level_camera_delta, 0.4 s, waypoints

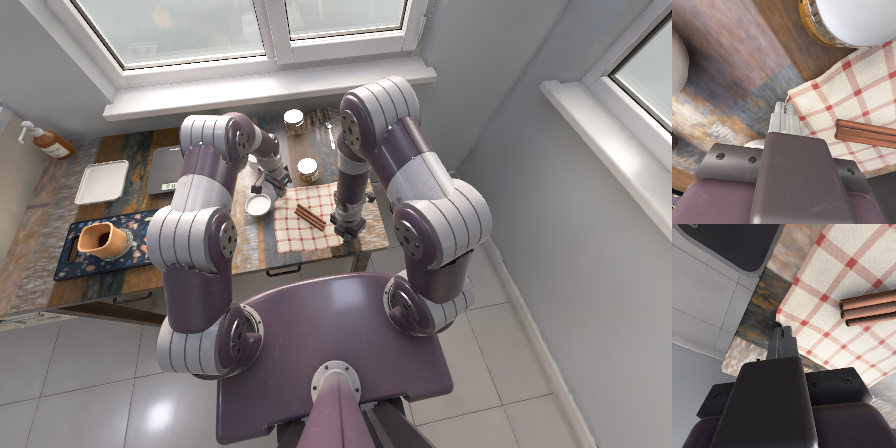R 34 731 331, 1 100 1, -80 0 60, 2. L -195 731 496, -1 100 1, 80 1 -60, 2. Base. Camera 1504, 0 89 45, 100 0 0

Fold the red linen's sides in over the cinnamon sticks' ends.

R499509502500500500499 L509489493499500500498 B500500500
